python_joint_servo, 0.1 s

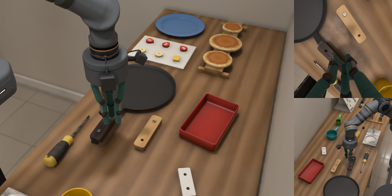R joints 45 -93 35 91 -17 62 118, 445 188 88, 1 1 -100, 100 5 1, 20. Torso joints 779. Camera 758 -301 647, -30 70 -65, 91 40 1
arm.servo_j([0.785, -1.616, 0.609, 1.591, -0.298, 1.088, 2.062])
arm.gripper.move(0.020)
torso.move(0.779)

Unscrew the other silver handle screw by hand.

arm.servo_j([0.872, -1.697, 0.577, 1.658, -0.285, 1.056, 2.544])
